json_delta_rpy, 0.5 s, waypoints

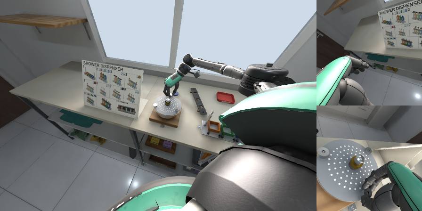R 479 -394 112, 0 -1 -100, 15 99 -1, 12, tips 16 32 124, 24 57 126, 7 62 125, -10 43 56, -22 42 51. L 380 197 391, 0 0 -100, -100 0 0, 96, tips 15 12 123, 21 -106 124, 4 -106 125, -13 -107 122, -28 -104 102. Base. Head -32 45. Camera 81 -42 556, 58 -37 -72, -53 -85 2

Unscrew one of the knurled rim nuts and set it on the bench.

{"right": {"position": {"x": 1.6, "y": -3.6, "z": -0.1}, "rotation": {"roll": 0.4, "pitch": 1.1, "yaw": 63.6}, "grip": 0.00, "thumb": {"thumb_x": -0.5, "thumb_y": 17.0, "thumb_z": -5.8}, "index": {"index_x": -2.6, "index_y": -9.7, "index_z": -4.0}, "middle": {"middle_x": -0.5, "middle_y": -10.2, "middle_z": -4.1}, "ring": {"ring_x": -0.1, "ring_y": 0.3, "ring_z": -0.2}, "little": {"little_x": 0.4, "little_y": 0.0, "little_z": 0.0}}, "left": {"position": {"x": 0.8, "y": -0.9, "z": -0.1}, "rotation": {"roll": 0.0, "pitch": 0.1, "yaw": 0.0}}, "base": {"forward": 0.1, "left": -0.1, "turn_left": 0.0}}
